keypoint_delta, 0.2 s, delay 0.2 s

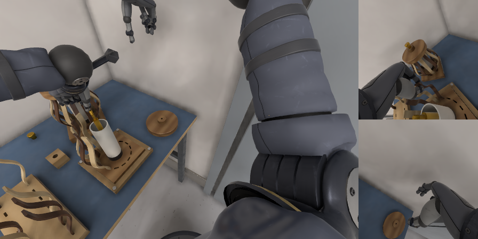R -124 186 553, 0 100 0, 53 0 85, 72, tips 15 3 125, 24 90 126, 7 90 125, -10 40 66, -21 39 59. L -296 336 365, -7 100 5, 80 9 -60, 0, tips 15 -38 124, 16 -52 126, 7 -45 62, -10 -43 56, -22 -42 51. Base. Camera 569, 0 73 68, 100 0 0

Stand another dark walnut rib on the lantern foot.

R500500500t500500500i500500500m500500500r500500500l500500499 L502517494t503481493i504519491m500500501r500500500l500500500 B500500500
